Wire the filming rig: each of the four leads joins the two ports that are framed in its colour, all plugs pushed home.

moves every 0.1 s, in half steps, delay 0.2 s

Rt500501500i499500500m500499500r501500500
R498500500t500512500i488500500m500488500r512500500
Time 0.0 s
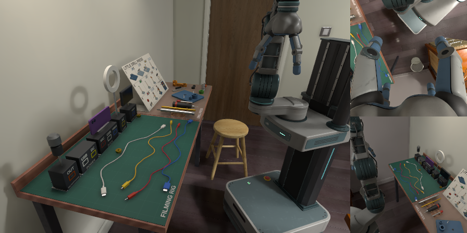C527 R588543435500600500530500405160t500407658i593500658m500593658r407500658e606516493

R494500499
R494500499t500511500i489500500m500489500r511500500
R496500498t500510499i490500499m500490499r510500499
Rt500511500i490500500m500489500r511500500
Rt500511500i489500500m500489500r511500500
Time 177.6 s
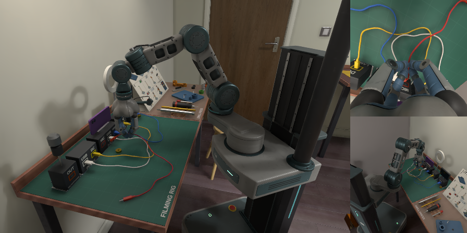C527 R453618440500600500444500417002t500490659i512500659m500510659r489500659e519525457

R541524512500494500500
R537524508
R531526505500496500500
R524528501
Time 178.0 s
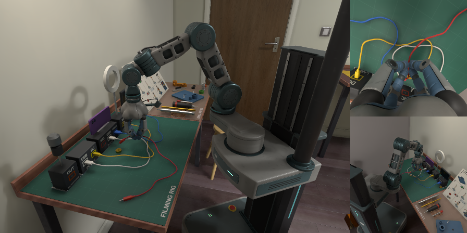C527 R462622442499600500447500415002t500490659i512500659m500510659r489500659e525524458

R522530502500498498500
R520530500500496498500
R516528500
R514524500500498500500
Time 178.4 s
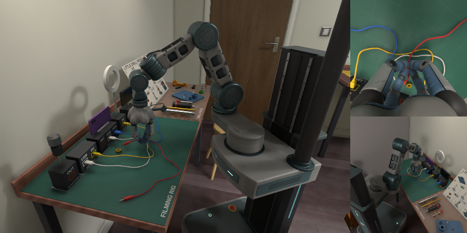C527 R467628443500600500448500414002t500490659i512500659m500510659r489500659e525524458

hold
R504504500
hold
hold
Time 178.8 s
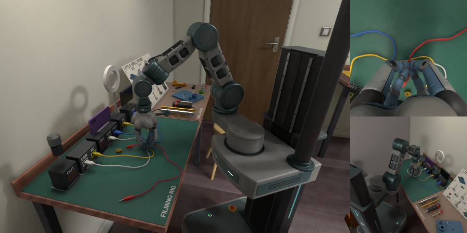C527 R470632443500600500450500414002t500490659i512500659m500510659r489500659e525524458

R498500500r518500490
R496500498t500506495i488500492m500490493r510500493
R498500498t500493498i504500496m500505497r495500497
R502498500t500484500i514500498m500516499r485500499
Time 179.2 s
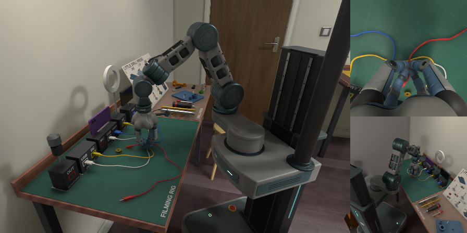C527 R469632442500600500450500414002t500489658i512500659m500510659r489500659e525524458

Rt500482500i517500499m500518500r483500500
Rt500485500i515500500m500515500r486500500
R500492500500506500500t500495499i507500500m500507500r494500500
R500484500500514500500t500500501i502500500m500502500
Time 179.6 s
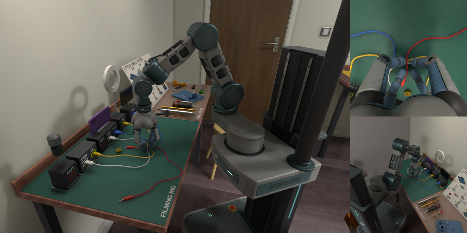C527 R470632442500600500450500414035t500472657i526500657m500526657r474500657e525524458

R494478499500524500500t500502500i499500500
R485480496500532500500
R473488493500534500500t500501500m500499500e488510497
R463496492500534500500
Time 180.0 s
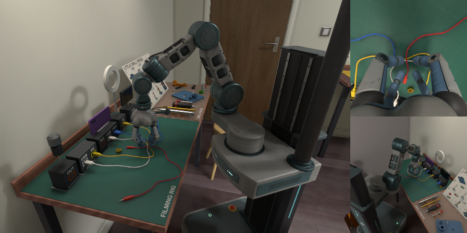C527 R468628442500600500436500423037t500472657i528500657m500528657r472500657e526523458

R461502492500534498500
R463504490500532500500
R471502491500526500500
R479500494500518500500
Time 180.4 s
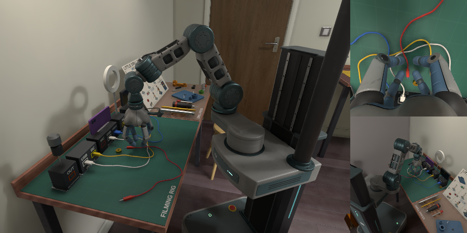C527 R460628440501600500419501441035t500473658i528500657m500527657r472500657e520526457

R488500497500510500500
hold
hold
hold
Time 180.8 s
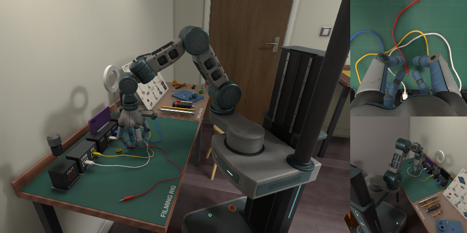C527 R458628440501600500414501449035t500473658i528500657m500527657r472500657e517527456

R500504502500494500500
R499506506500488500500
R497510508500482500500
R497514510500480500500
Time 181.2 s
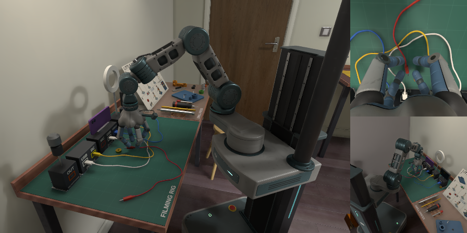C527 R458629440501600500417501445035t500473658i528500657m500527657r472500657e517527456

R499518510500482500500
R499522508500486502500
R498522504500492500500
R500520500500496500500t500506500i495500501m500495501r505500501
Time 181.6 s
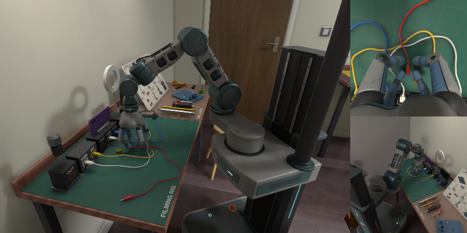C527 R457633442501600500424501435035t500473658i528500657m500527657r472500657e516529456

R500514500t500512500i489500501m500489501r511500501
R502510500t500512500i489500500m500488500r512500500
R500504500t500502499i496500499m500496499r504500499
R502504502t500505498i493500497m500491497r508500497
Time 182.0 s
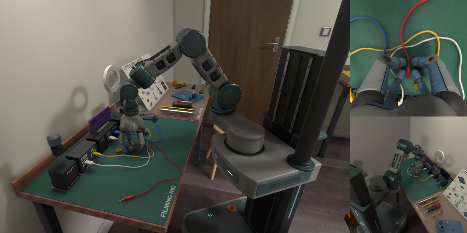C527 R457635442500600500426500433019t500482658i520500658m500521658r480500658e514529456

Rt500507496i489500495m500486494r512500494
Rt500510497i487500495m500485494r514500494
hold
Ri494500497m500487494
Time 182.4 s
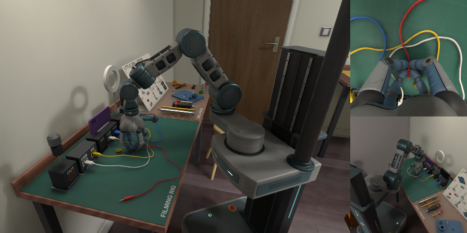C527 R457635442500600500426500433009t500489655i511500655m500517657r484500657e514530456

Rt500502499i497500498m500488494r511500495
Rt500499500i500500501m500491496r508500497
Ri500500501
Rt500501500i499500500m500490496r510500496
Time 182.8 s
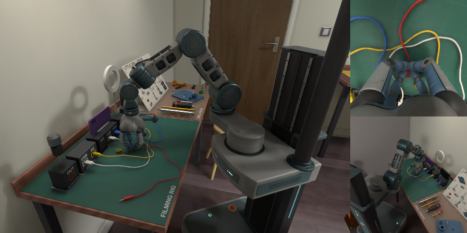C527 R457635442500600500426500433008t500490655i509500654m500517657r483500657e514529456

Rt500502499i497500498m500488495r511500495
Rt500503499i496500498m500487494r512500494
R502500500t500503498i495500497m500486493r513500493
R502498502
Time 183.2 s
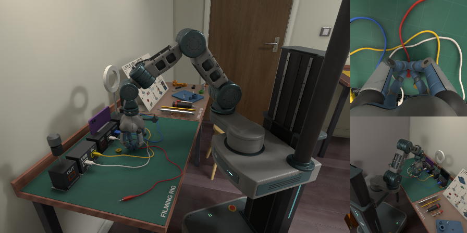C527 R457635442500600500426500433008t500490655i509500654m500517658r483500658e514529456

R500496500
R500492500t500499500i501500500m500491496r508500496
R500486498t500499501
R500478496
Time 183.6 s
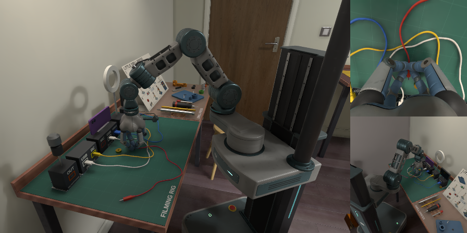C527 R457634442501600500425501433007t500491654i508500653m500517658r484500657e515529456

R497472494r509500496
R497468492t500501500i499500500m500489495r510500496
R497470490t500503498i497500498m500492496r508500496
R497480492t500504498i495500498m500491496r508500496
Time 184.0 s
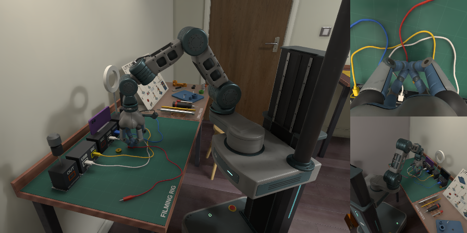C527 R457629441501600500425501433004t500489656i510500654m500512656r488500656e517527456

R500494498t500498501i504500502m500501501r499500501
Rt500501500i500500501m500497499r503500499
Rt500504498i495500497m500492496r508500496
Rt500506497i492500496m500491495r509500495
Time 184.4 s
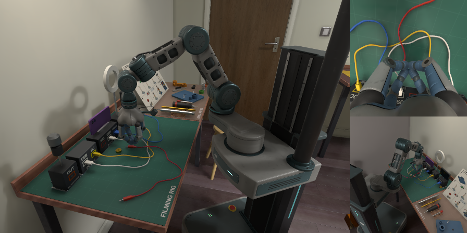C527 R456627440501600500425501433004t500489656i511500655m500512656r488500656e517527456

R502504502t500500499i498500498m500497497r503500497
R504506504t500490501i509500501m500508500r492500500
R505508506500500502500t500484502i516500503m500515502r485500502
R505508506i515500503m500515502r485500502
R504508504
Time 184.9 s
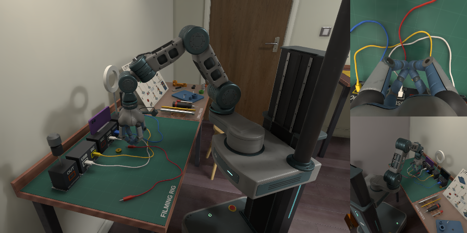C527 R457628441500600500425500433017t500481657i517500656m500517656r483500656e518527456

R504508504t500497500
R504510504
R504508504500500502500
R502506502
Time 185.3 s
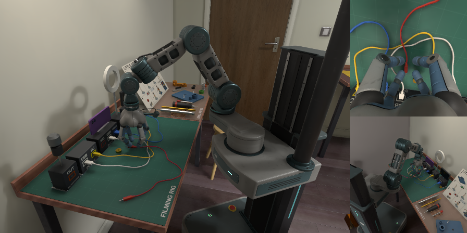C527 R458630442500600500425500433035t500473657i527500658m500527657r473500657e518527457

hold
hold
hold
R500500504500506500500
R501504506500510500500
